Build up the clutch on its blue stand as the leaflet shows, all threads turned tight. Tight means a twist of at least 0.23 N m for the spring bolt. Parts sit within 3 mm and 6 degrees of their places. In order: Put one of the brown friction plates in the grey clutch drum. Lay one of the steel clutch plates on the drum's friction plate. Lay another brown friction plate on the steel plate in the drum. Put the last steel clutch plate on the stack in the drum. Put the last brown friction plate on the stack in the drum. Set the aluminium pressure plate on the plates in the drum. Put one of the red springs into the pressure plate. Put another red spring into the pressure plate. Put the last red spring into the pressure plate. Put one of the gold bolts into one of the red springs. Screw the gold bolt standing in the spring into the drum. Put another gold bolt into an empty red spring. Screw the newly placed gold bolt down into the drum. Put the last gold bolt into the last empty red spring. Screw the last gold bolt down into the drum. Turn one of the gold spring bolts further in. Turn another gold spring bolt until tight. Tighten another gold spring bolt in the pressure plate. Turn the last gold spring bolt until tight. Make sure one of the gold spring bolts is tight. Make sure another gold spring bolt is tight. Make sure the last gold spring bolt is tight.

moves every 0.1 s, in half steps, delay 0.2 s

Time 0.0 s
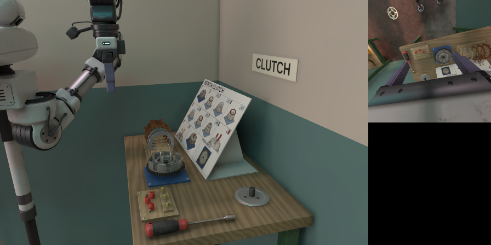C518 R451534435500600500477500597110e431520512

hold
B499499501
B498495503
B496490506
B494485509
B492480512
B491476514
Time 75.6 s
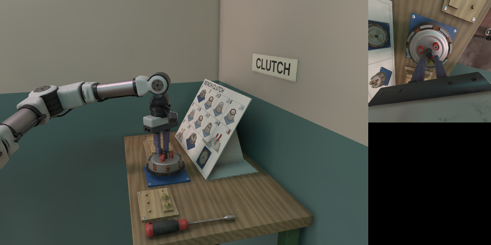C518 R481595466500600500426500433023e391551465

R519498467
R528498478
R524498502
R502498524
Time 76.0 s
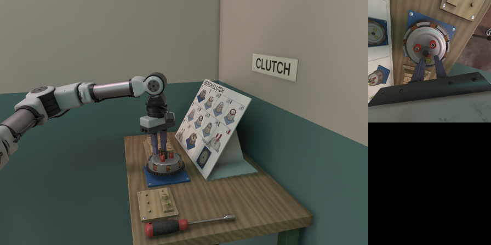C518 R480596465501600501427502432023e390550465

R479500534
R472500522
R478500498
R498500474
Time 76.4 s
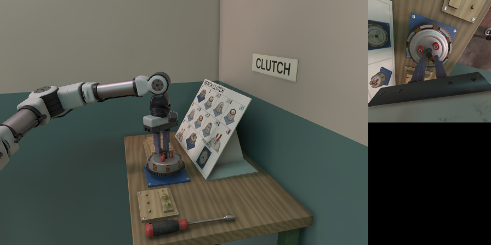C518 R481595466500600500426500433023e391551465

R519500467
R528500478
R524500502
R502500526
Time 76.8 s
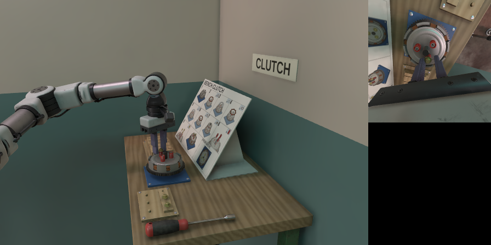C518 R480595466501600501427502432024e390550465

R479500534
R472500522
R478500496
R498500474
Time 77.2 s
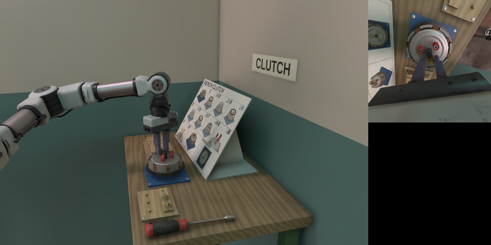C518 R481595466500600500426500433023e391550465

R519500467500500500500
R528500478
R524500502
R502500524
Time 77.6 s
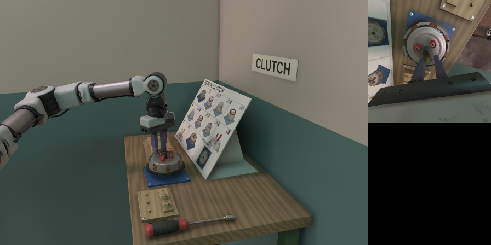C518 R481595465501600501427502432023e390550465

R479500534
R472500522
R476500498
R498500474
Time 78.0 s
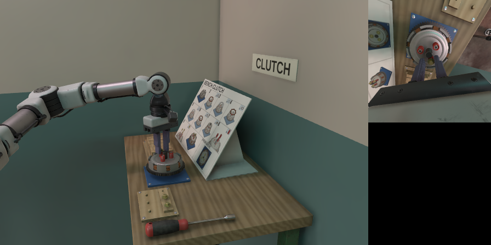C518 R481595466500600500426500432023e391550465

R519500467
R528500478
R524498502
R502498524
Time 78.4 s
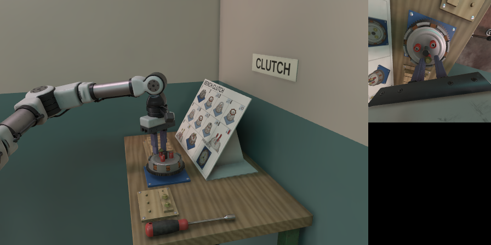C518 R481595465501600501427502432023e390550465

R479500534
R472500522
R478500498
R498500474
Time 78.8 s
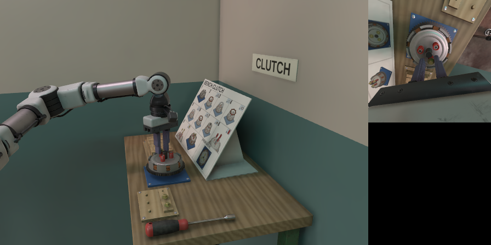C518 R482595465500600500426500432023e391550465

R519500467
R528500478
R524500500
R505502510498500500504
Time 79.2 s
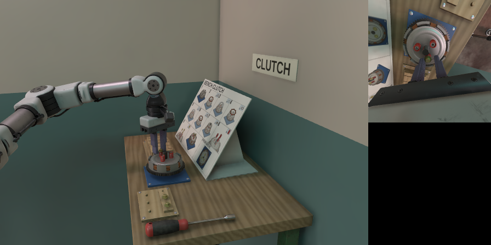C518 R480595465501600501427502432023e390550465

R485506511498494500500
R483510511500460500500
R490514505500422500500
R496516500500402500500e490500501
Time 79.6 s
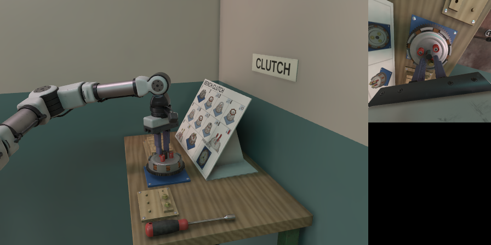C518 R482595465500600500427500432021e391550465

R498516498500406500475
R498510500500440500500
hold
R500500500
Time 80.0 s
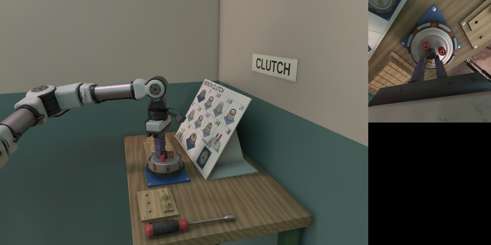C518 R480598466501600500473500404025e389550465

hold
hold
R500502500
R500514500500508500500
R500526500500520500500
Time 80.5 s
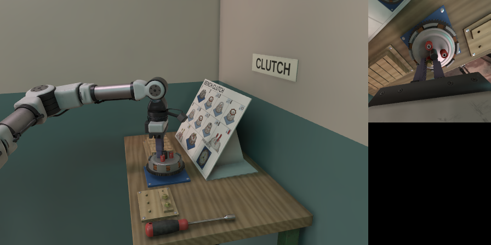C518 R480599466501600500491500400017e389549465

R500532500500550502500
R502534502500580502500
R502536502500598500500
R502536502500602500500
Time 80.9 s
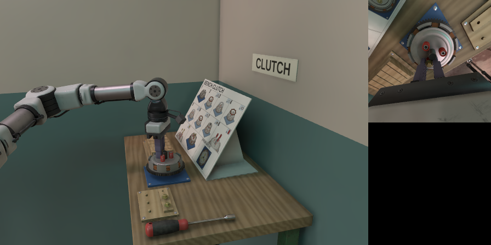C518 R480600466501600501467501405017e390550465

R502536502500604500500
R502536502500604500500
R502536502500600500500
R502532502500588500500
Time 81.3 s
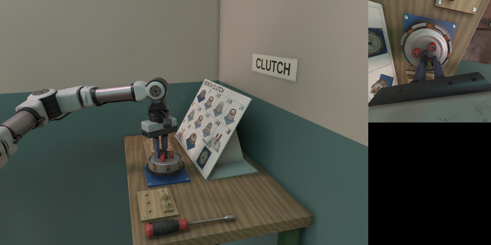C518 R481600466501600500418501442017e390553466

R502518502500556500500
R502502502500524500510
R500498502500508500508
R500496502
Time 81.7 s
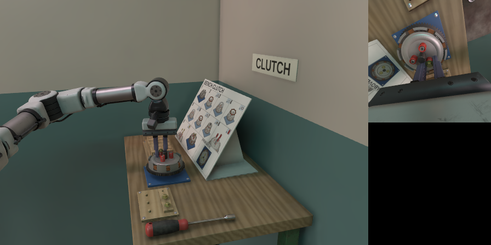C518 R481600466500600500400500497017e391554466

R500496500
hold
hold
hold
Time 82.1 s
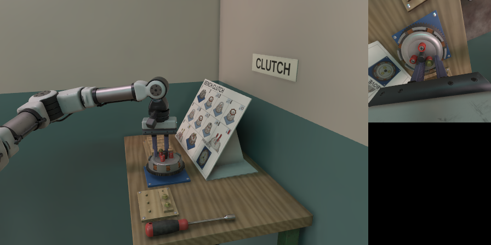C518 R481599466501600501400501499025e391554466

hold
R500470500
R500444496500498500497
R504448478500484500500
R506474454500468500500
R510492427500448500500
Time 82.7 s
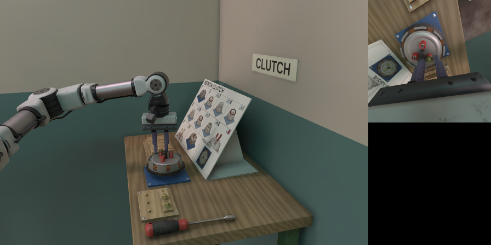C518 R481593466501600501400501498025e391551465

R512500403500432500500
R513508387500422502500
R513518381498418502500
R513530383498416500500
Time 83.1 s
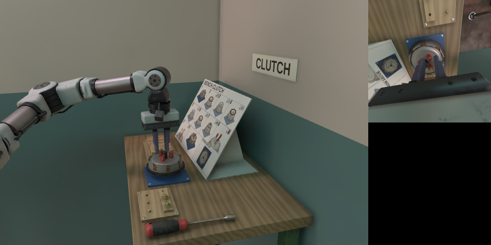C518 R482590455501600501404501471022e394546464

R513542391500416500500
R509558414500422500500
R507568442498434500500
R502562472498460500500
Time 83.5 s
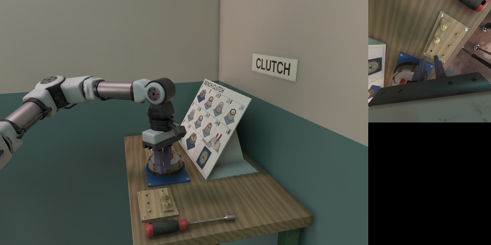C518 R486596427500600501443500418022e402542461

R501546490
R500526500
hold
hold
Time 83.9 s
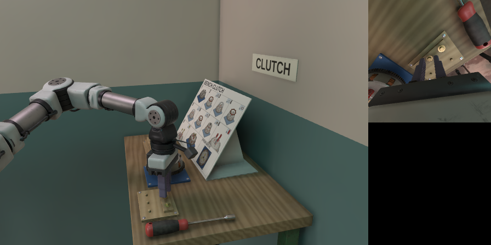C518 R487608420500600500471500404022e406544461

hold
R500500502500500500492
R498500502502500498478
hold
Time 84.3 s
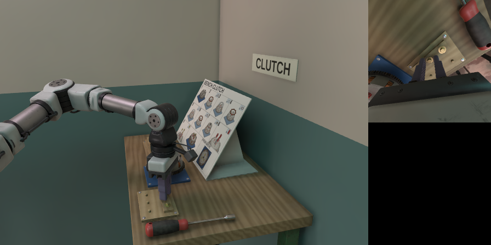C518 R486609420500600500471500404022e406545461

R500500502500500500500
hold
R500496500
R500476500
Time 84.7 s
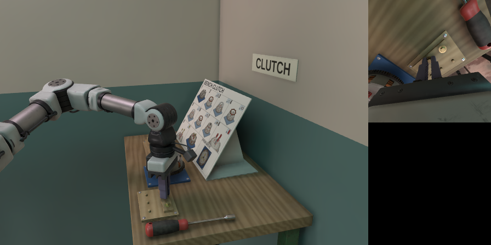C518 R486610420500600500471500404009e405544461

R500454502500498500500
R501432512500490500500
R502420528500478500500e485468493
R506422557500472500500e480472494
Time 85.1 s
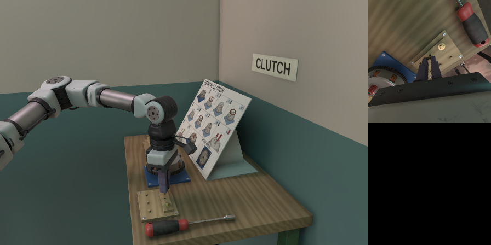C518 R486605420500600500471500404009e405542461

R506434581500470500500
R506452597500468500500
R508468605502468500500
R510482609502468500500
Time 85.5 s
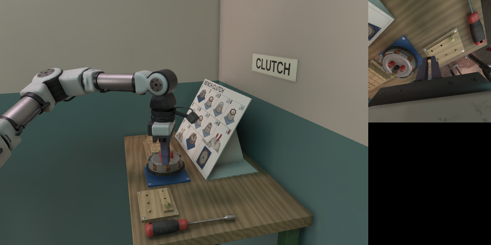C518 R487588433501600500492500400009e401536460

R510494607502470500500
R507510593500474500500
R506520571500478500500
R505526539
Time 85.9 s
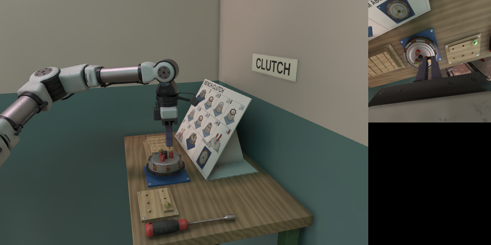C518 R489584453500600500512500401009e398535460

R503526512
R500518502
hold
hold
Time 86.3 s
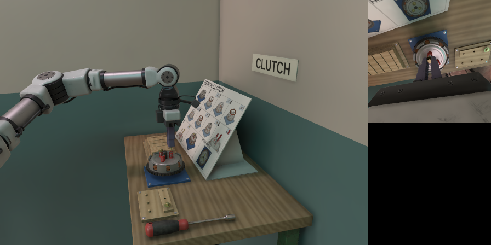C518 R490589463500600500522500402009e399538461

R500500498
hold
hold
hold
R500500498
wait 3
